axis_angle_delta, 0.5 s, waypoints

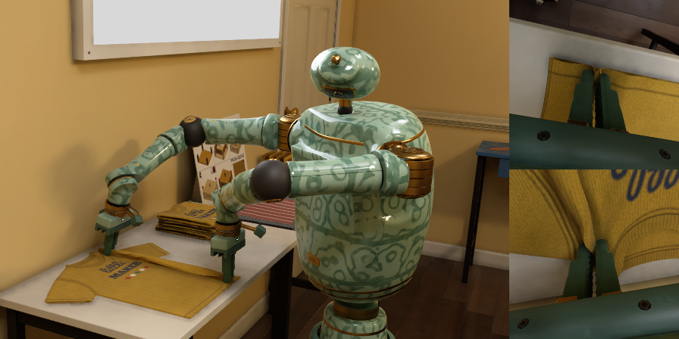R 584 -394 17, 13 -16 -98, 78 62 1, 6. L 351 -98 16, -2 4 -100, 79 61 1, 5. Base. Camera 1050 1300 685, -47 -85 -23, -88 47 4

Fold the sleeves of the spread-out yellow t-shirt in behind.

right position: 1.3 0.9 2.1; rotation: 0.69 -0.72 -0.02 1.4; gripper: 0.7
left position: 1.2 1.0 2.1; rotation: 0.46 -0.89 0.02 0.9; gripper: 0.0
base: 0.0 0.0 0.0
